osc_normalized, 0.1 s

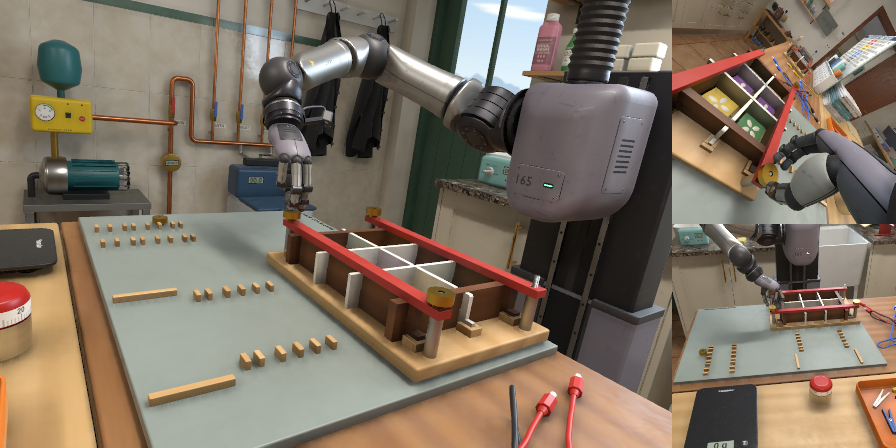R 475 -165 114, 0 0 -100, 23 97 0, 22, tips 9 23 104, 21 58 105, 5 58 105, -8 36 47. Base. Camera 796 428 261, -54 -80 -25, -84 53 12

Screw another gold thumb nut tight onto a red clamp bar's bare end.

[0.011, -0.021, 0.023, 0.001, -0.002, 0.133, 0.11, 0.006, -0.018, 0.000, -0.001, 0.011, 0.000, 0.001, 0.012, 0.000, 0.000, -0.004, 0.017, 0.000, 0.000, 0.000]
